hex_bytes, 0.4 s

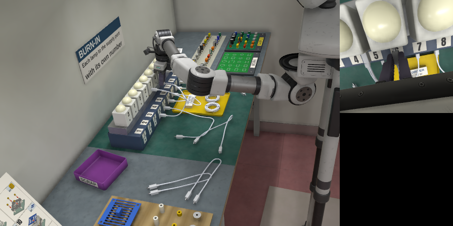R -140 791 1445, -17 98 5, 31 0 95, 11. Base. Camera 926, -7 56 83, 99 13 0

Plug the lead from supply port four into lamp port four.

8797F680F800800800FFF800800800
